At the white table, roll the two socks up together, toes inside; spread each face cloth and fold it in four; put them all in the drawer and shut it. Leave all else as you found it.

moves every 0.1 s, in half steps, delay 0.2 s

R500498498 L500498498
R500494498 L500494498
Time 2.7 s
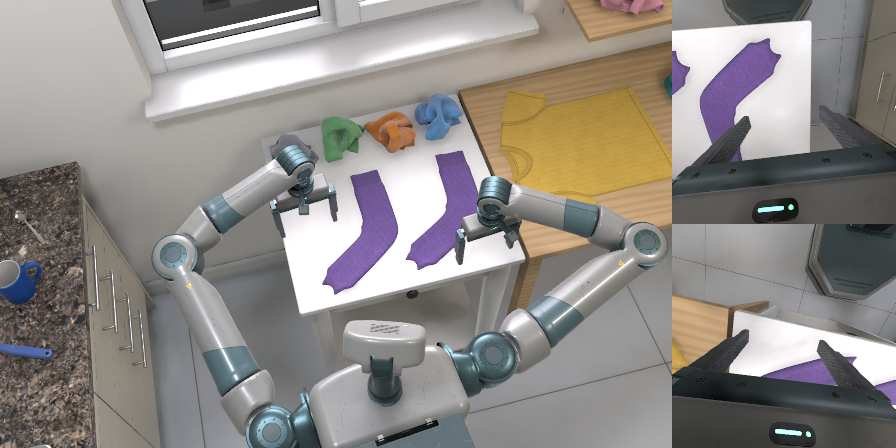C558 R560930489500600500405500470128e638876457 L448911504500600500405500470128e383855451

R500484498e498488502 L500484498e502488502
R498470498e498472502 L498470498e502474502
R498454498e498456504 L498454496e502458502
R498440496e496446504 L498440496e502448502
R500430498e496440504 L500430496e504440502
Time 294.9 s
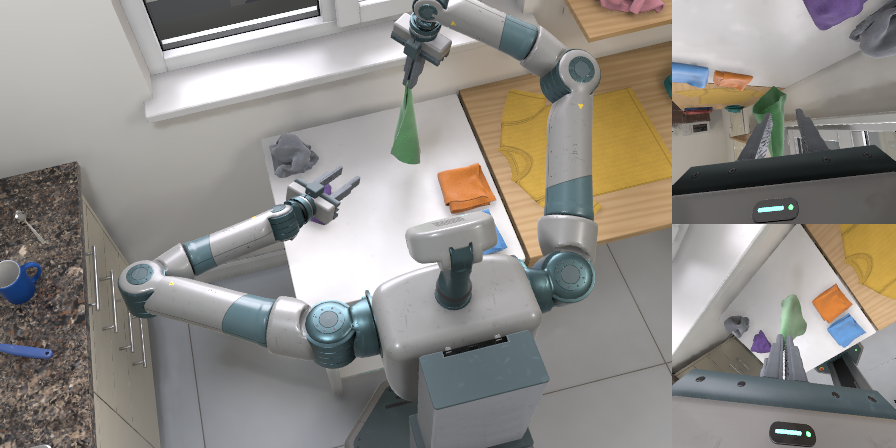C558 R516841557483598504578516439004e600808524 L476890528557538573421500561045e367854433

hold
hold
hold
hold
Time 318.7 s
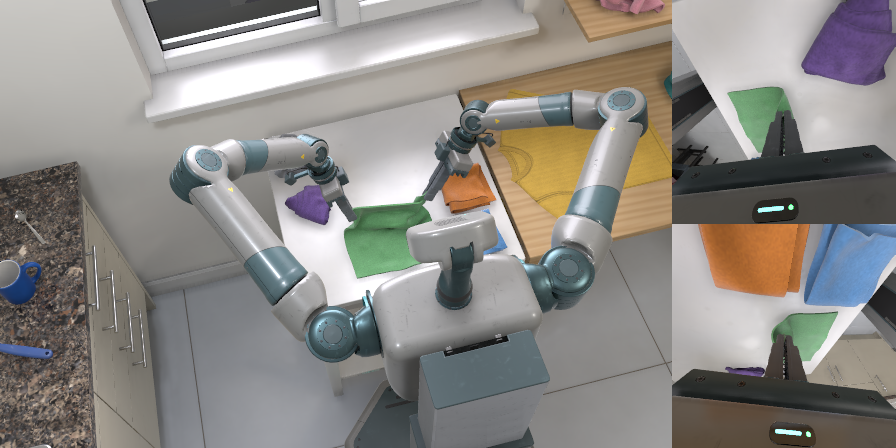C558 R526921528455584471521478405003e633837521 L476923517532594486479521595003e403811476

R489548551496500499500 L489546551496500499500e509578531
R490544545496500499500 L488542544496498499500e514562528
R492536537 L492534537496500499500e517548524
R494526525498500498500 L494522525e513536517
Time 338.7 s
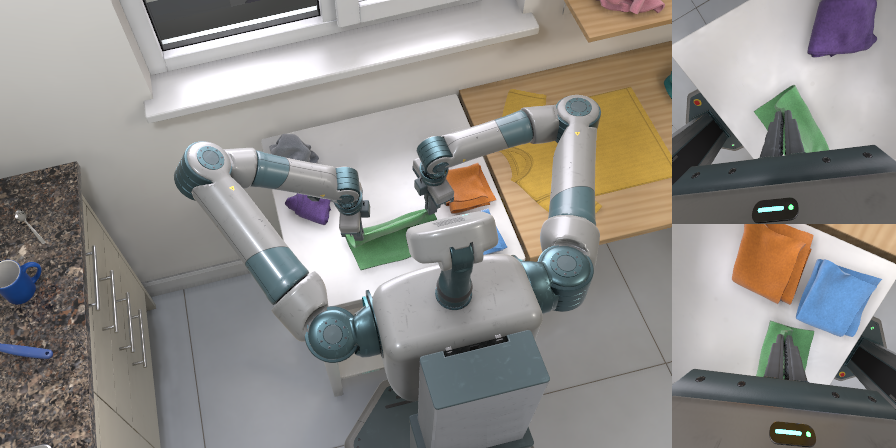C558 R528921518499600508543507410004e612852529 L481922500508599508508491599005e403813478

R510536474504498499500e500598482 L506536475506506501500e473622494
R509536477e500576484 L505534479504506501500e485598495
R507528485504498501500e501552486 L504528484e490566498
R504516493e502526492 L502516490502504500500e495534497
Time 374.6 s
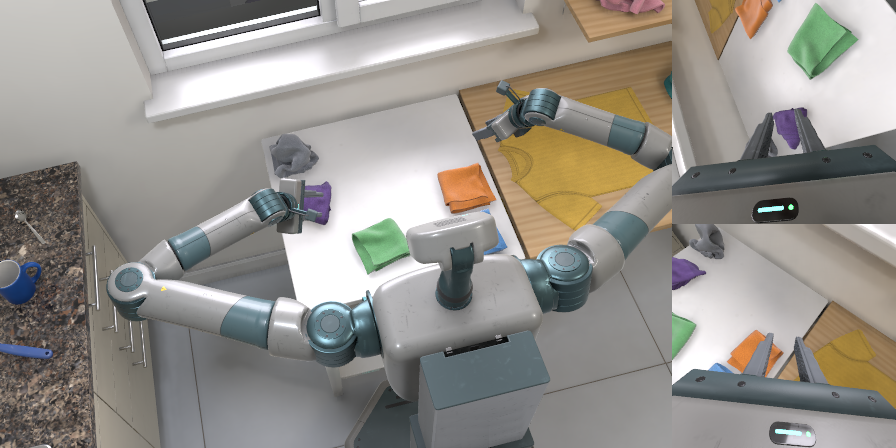C558 R564893560461582542574500567040e665855496 L455902516535578552490558419040e365844427

L480510543494454482500e506506526
L480510543494454480500e508510526
L480510543494456480500
L481512541494456482500
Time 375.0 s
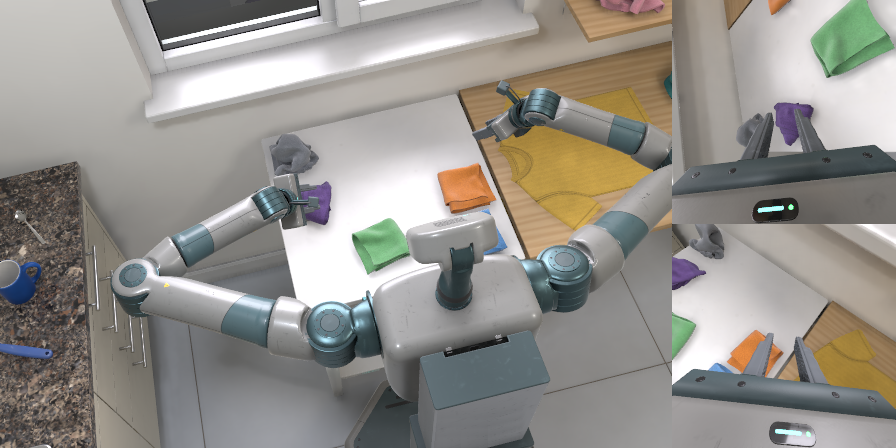C558 R564894560461582542574500567040e665855496 L452905523529577557517555418040e366846431

L479510540494456482500
L481512541494454482500
L479512540494454482500
L481512541494454482500
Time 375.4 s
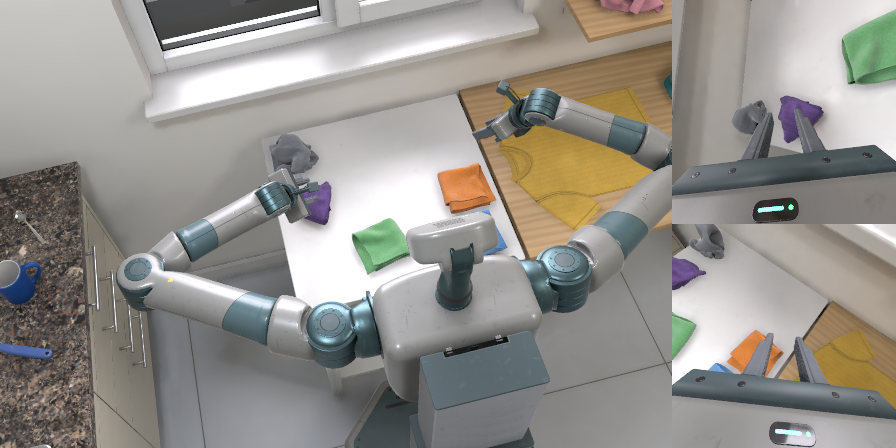C558 R564893560461582542574500567040e665855496 L449907530523576561542548423040e368849435

L479512540494456482500
L479512540494456480500
L479512538494456480500e518508537
L479510538494456480500e518506537
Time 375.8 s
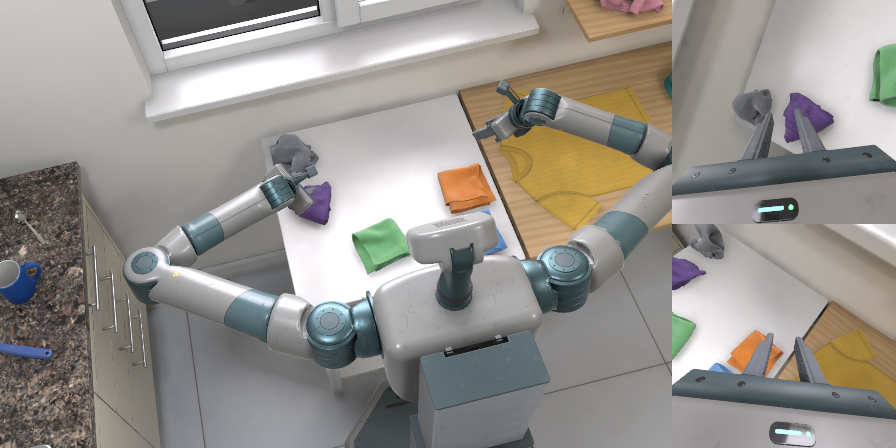C558 R564893560461582542574500567040e665855496 L445909537515577562565540436040e370852441

L481510539494456482500e520510539
L481512539494454482500e520514539
L481512539492454482500e523518542
L479514538494454482500e520516537
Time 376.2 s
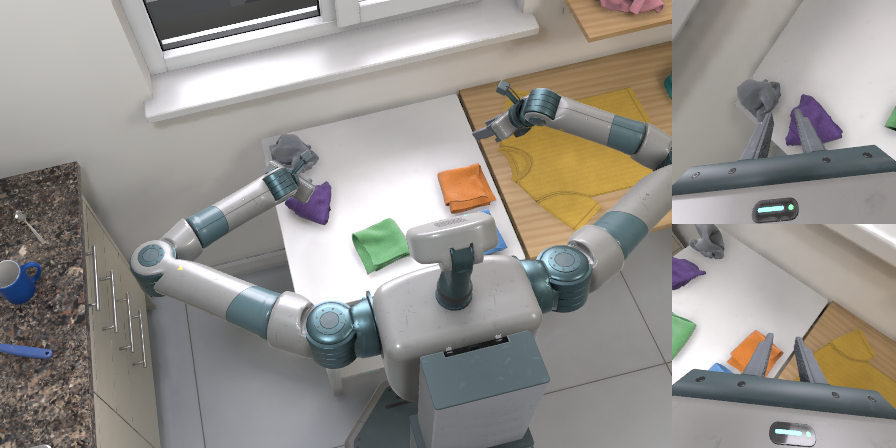C558 R564893560461582542574500567040e665855496 L442911544508578562583529453040e373853446

L479512538494456482500
L479512538494456482500
L481512539494456482500
L479512536494454482500
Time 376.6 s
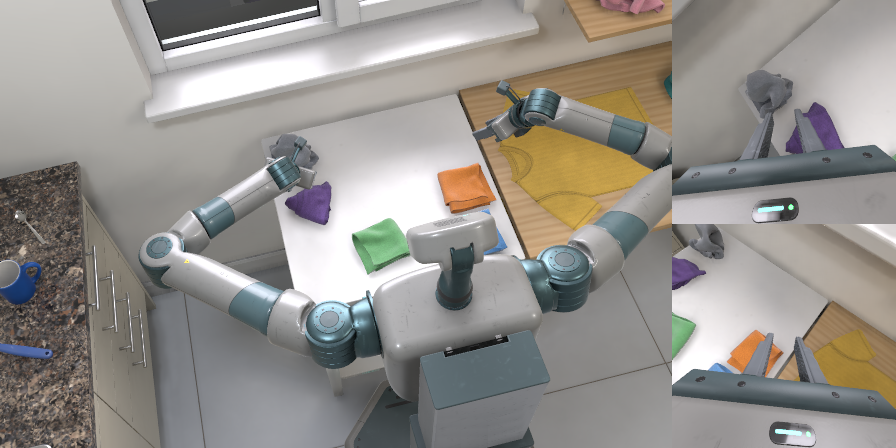C558 R564894560461582542574500567040e665855496 L439914550501580560595518475040e376856452

L481512537494456482500
L483510531493460484500
L486508527495468487500
L490506518496476489500
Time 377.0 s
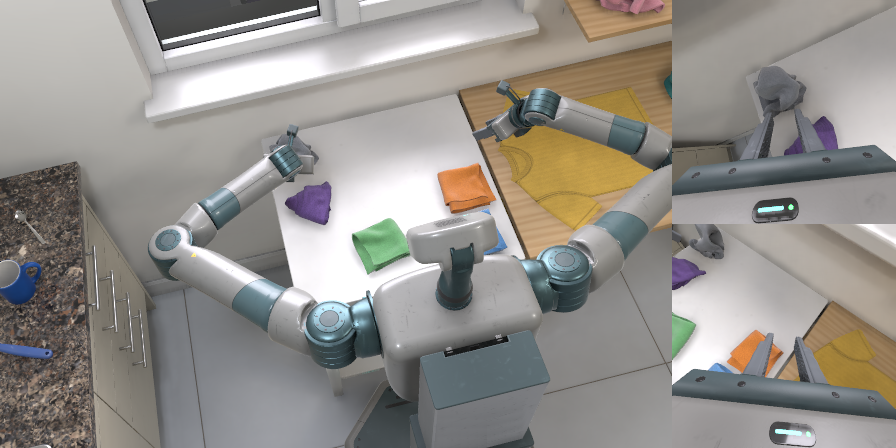C558 R564893560461582542574500567040e665855496 L436916557494583556600507499040e380858458

L493504511499484494500
L495500505
hold
hold
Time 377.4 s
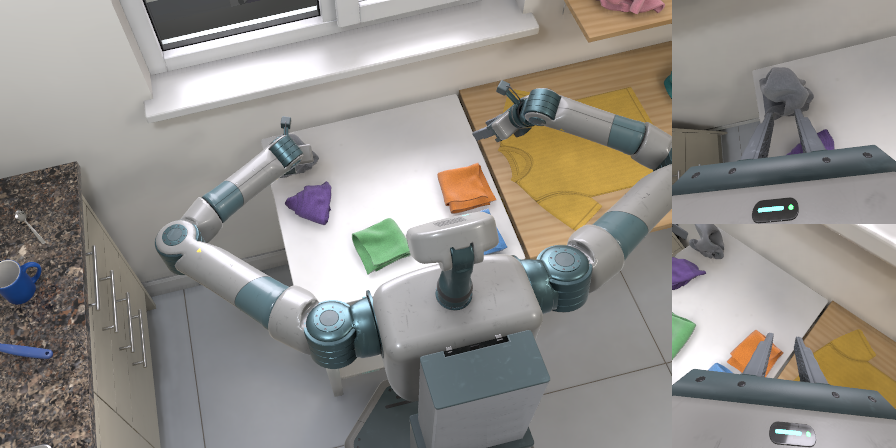C558 R564894560461582542574500567040e665855496 L434917561492585552599500515040e383860462

L500498498
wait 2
L493502494500502500510
L484506490500506500500
L467516484500512500500
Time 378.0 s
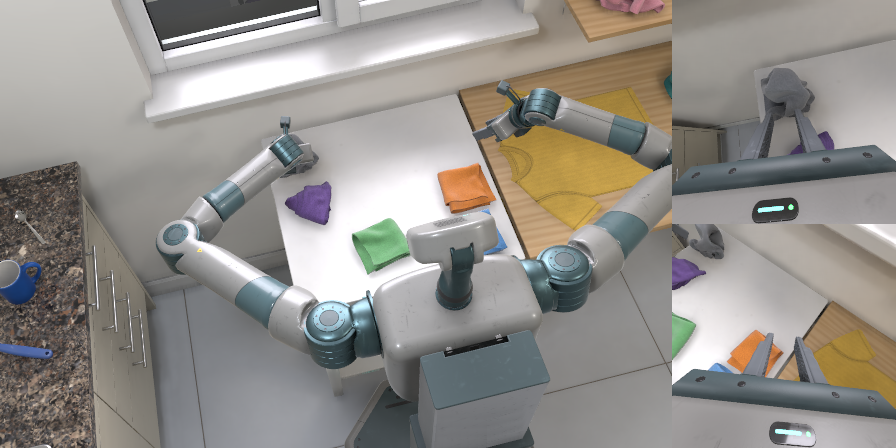C558 R564893560461582542574500567040e665855496 L433918561491585552599500516040e383860462

L455524480500518500500e469500454
L455524480500518498500
L465518482500514498500
hold
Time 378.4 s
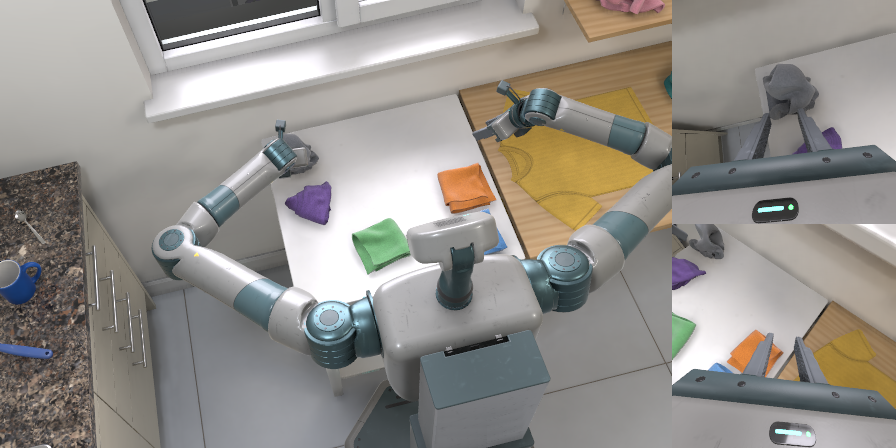C558 R564894560461582542574500567040e665855496 L429920559494585552599500511050e380860458

L491504494500504500500
L498500498
hold
hold
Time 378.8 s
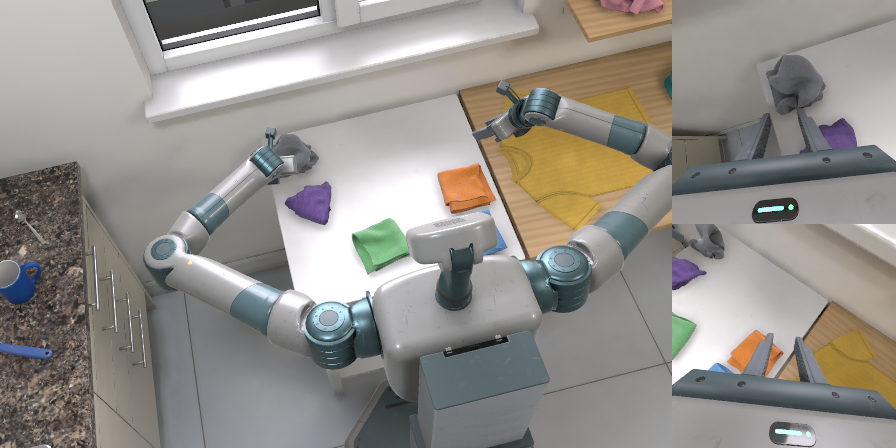C558 R564893560461582542574500567040e665855496 L425922557498585553600500505050e377860453

L498498500500502500496
L498498500500506500500
L495498503498514502500
L495500505496520501500
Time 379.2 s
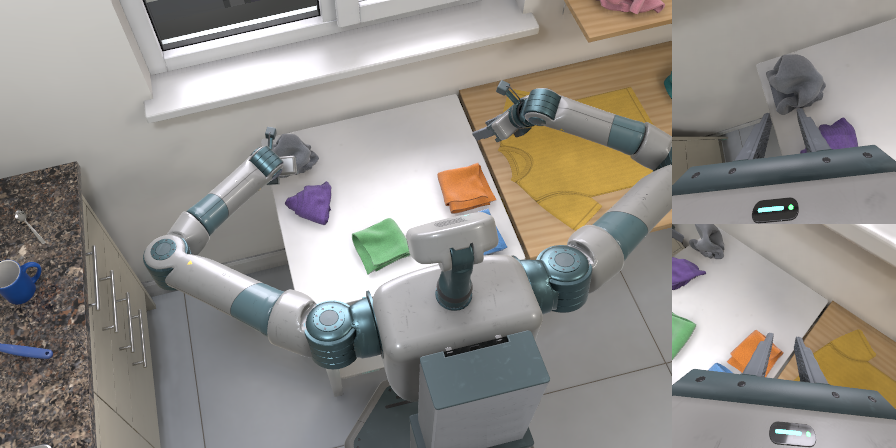C558 R564893560461582542574500567040e665855496 L425923557498585553600500504046e377860452

L492502508493528503500
L491504512491536502500
L491506514491540502500
L493508515491542502500
